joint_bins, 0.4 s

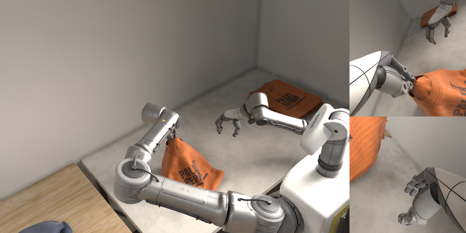R joints 38 43 -30 121 44 -78 28, 647 -165 111, 12 7 -99, 85 50 14, 53, tips 13 16 134, 25 86 135, 6 86 135, -11 86 131. L joints 94 65 -82 108 98 -46 11, 677 136 239, 2 -2 -100, -60 80 -3, 0, tips 19 -50 132, 29 -61 138, 5 -45 131, -11 -51 131. Torso joints 646. Base. Camera -292 746 1195, 67 -44 -60, -60 -80 -8

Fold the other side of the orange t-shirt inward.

128 128 128 128 128 128 128 131 128 128 128 128 128 128 128 128 128 128 128 128 138 142 129 150 115 122 164 0 128 128 128 128 128 128 128 128 128 128 128 128 128 128 128 128
